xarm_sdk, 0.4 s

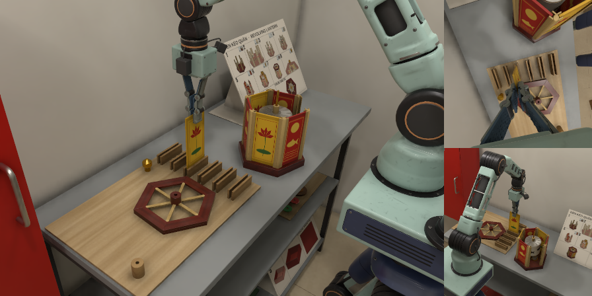R 551 61 1006, -1 0 -100, -100 -4 1, 4. Base. Camera -48 745 1501, 50 -67 -55, -79 -61 4
arm.set_servo_cartesian([550.9, 61.2, 1006.2, 179.4, -0.1, -87.6])
arm.set_gripper_position(22)
base.move(0.0, 0.0, 0.0)

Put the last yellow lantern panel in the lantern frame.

arm.set_servo_cartesian([545.6, 52.2, 1100.0, 179.6, 0.3, -86.6])
arm.set_gripper_position(0)
base.move(-0.2, -0.1, 0.0)
